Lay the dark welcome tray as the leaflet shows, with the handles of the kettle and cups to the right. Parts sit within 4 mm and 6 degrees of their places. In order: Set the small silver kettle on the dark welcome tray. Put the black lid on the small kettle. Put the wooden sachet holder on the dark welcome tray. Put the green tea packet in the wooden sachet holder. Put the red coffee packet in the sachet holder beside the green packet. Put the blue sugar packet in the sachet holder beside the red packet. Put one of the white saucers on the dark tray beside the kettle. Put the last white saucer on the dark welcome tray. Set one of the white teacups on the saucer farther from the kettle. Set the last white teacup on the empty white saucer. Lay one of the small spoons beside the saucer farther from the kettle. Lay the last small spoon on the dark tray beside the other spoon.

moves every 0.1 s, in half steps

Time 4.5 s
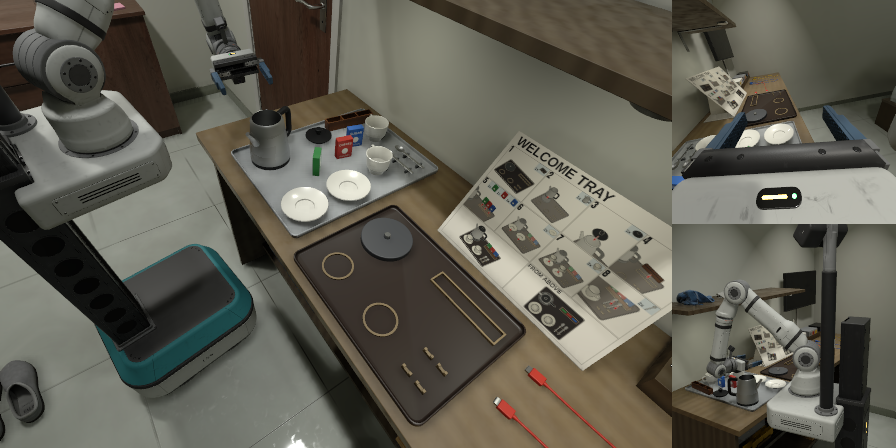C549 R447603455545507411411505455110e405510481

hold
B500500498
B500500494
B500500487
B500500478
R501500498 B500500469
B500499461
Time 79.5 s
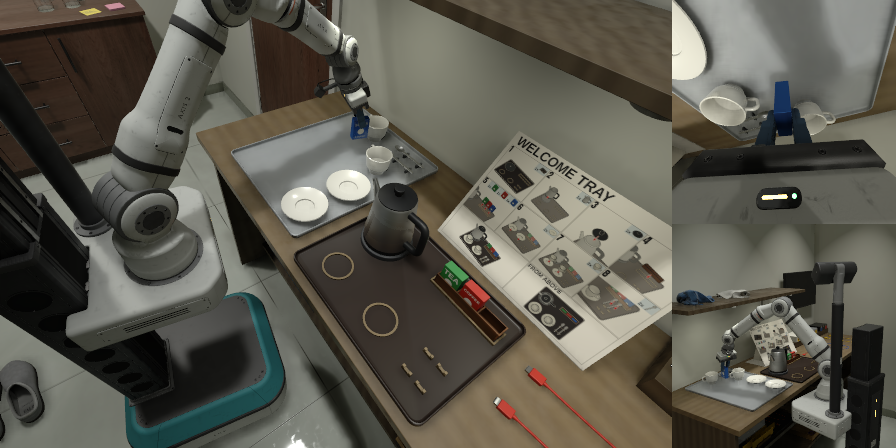C549 R523641479532594511469499595020e452538411

R539440400500522500500
R545454390500526500500
R547466384498530500500
R549472384498532500500
R549474384500532500500
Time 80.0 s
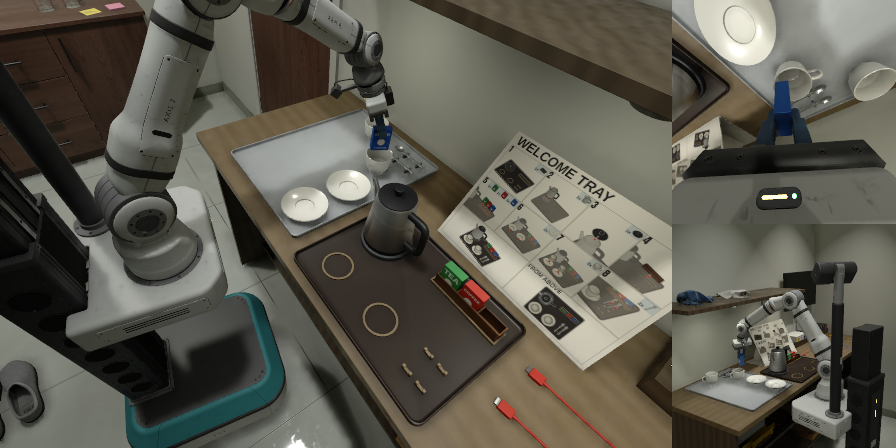C549 R536628446533594502497499600020e451530395

R549474384500530500500
R549472384498530500500
R551472383498532498500
R551474383498532498500
R549476384498532500500
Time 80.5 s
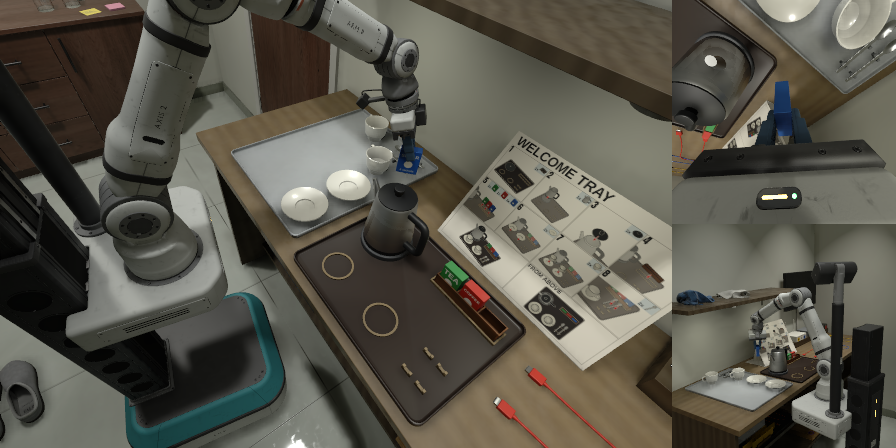C549 R550621414532594492526500597020e453527384

R551478383500532500500
R551480383500532500500
R551482383498530500500
R551488383498530500500
R550492381500532498500
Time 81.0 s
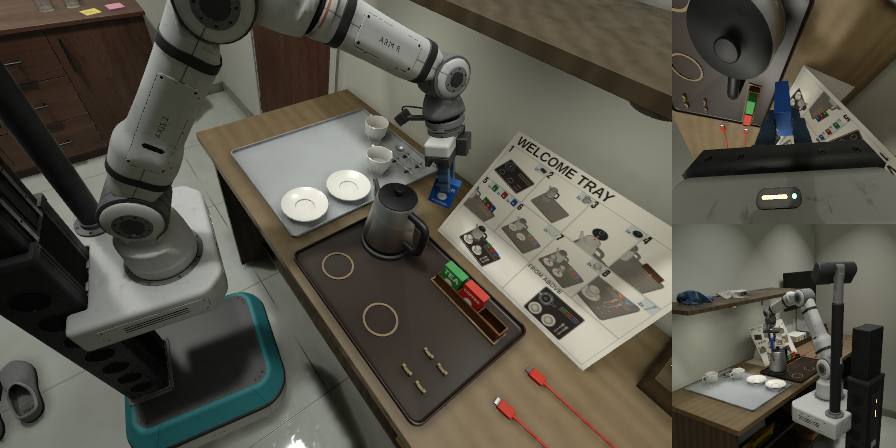C549 R564617383528594483553500585020e460529374

R550498381500532498500
R549504384498530500500
R549514384498530500500
R549522384498532500500
R549530386500528498500
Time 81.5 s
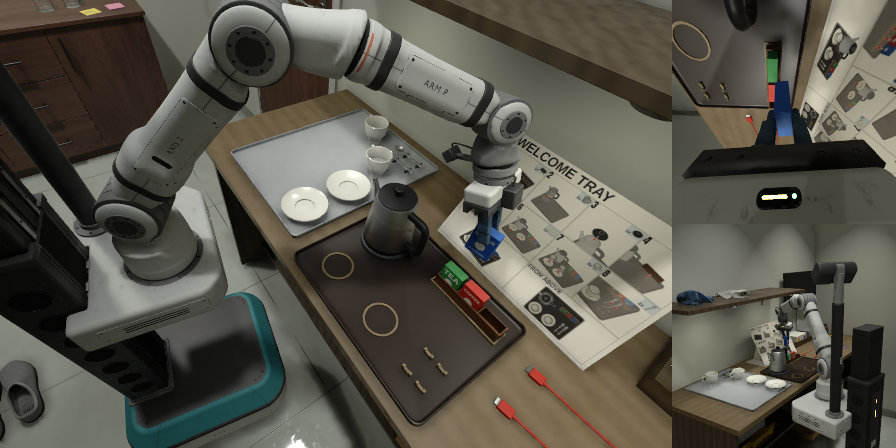C549 R578620350522594475575500566020e473538364

R547538392500524498500
R539540402498518500500
R532542420498510500500
R523540447500504498500
R513536469500502498500
